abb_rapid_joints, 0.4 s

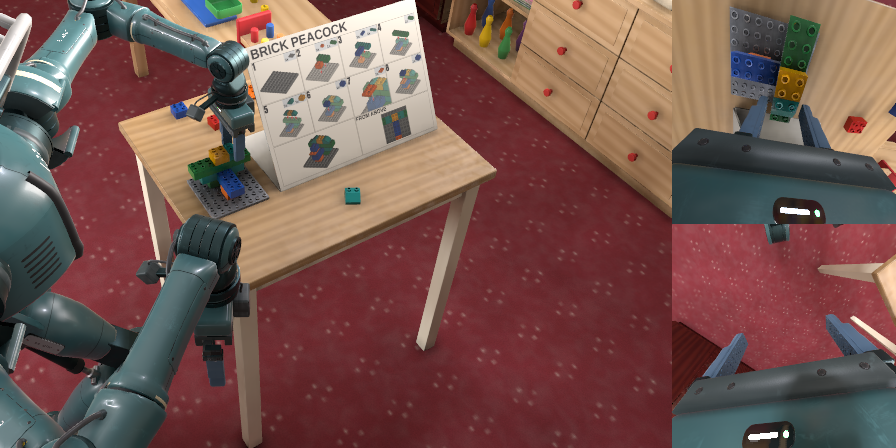R joints 109 46 -88 116 -72 98 -109, 382 -167 213, 0 0 -100, 0 100 0, 110. L joints 91 82 -93 115 90 -89 62, 374 389 83, -1 0 -100, -49 87 0, 45. Torso joints 243. Base. Camera 462 -736 1077, 8 67 -74, 100 -6 6
T_ROB_R: MoveAbsJ [108.8,46.5,-88.1,115.5,-71.5,98.2,-109.3], vmax, fine, tool0;
T_ROB_R: g_MoveTo 110.0;
T_ROB_L: MoveAbsJ [91.3,82.3,-92.7,114.7,89.8,-89.0,61.6], vmax, fine, tool0;
T_ROB_L: g_MoveTo 44.5;
Set_torso [243.2];
Set_base [0.0,0.0,0.0];

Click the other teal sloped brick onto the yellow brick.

T_ROB_R: MoveAbsJ [108.8,46.5,-88.2,115.5,-71.5,98.1,-109.4], vmax, fine, tool0;
T_ROB_L: MoveAbsJ [95.5,79.4,-91.8,116.1,92.4,-93.2,69.0], vmax, fine, tool0;
T_ROB_L: g_MoveTo 49.5;
Set_base [0.2,0.0,0.0];
